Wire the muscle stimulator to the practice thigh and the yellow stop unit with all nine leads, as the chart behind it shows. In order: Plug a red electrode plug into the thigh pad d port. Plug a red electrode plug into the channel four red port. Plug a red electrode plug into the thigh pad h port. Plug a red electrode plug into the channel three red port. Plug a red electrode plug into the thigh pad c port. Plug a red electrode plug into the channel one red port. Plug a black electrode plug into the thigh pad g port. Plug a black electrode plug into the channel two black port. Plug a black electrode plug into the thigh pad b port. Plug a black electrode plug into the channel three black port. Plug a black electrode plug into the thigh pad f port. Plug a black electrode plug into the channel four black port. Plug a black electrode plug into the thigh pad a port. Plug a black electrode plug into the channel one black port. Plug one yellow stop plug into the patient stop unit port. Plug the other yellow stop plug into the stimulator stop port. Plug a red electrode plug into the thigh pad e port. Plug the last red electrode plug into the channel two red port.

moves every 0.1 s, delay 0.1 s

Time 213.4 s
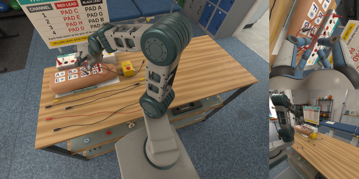C556 R435626384449577539498454589035t500473658i527500657m500527658r473500658e520547318 E482556

R499511500
R501502500
R501500500500500501500
hold
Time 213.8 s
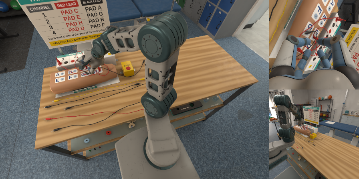C556 R435632385447577536494454589035t500473658i527500657m500527658r473500658e518547321 E482556

hold
R498501500
R490508501
R481516501500501499500
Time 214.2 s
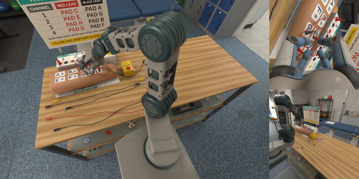C556 R435632385446576536494454589035t500473658i527500657m500527658r473500658e518547321 E482556

R477520501
R479520500
R486518500
R492515500
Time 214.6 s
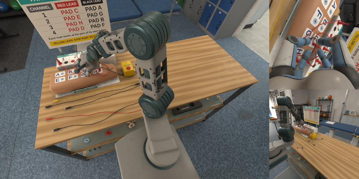C556 R426640385447577536495455589035t500473658i527500657m500527658r473500658e508549325 E482556

R496512499
R499509499
R500506500
R501505500
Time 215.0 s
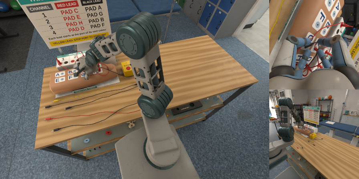C556 R424645385447577536495455589035t500473658i527500657m500527658r473500658e504550327 E482556

R501505500
R501505500t500506500i495500500m500494500r505500500
R501506501t500505500
R500506501t500504500
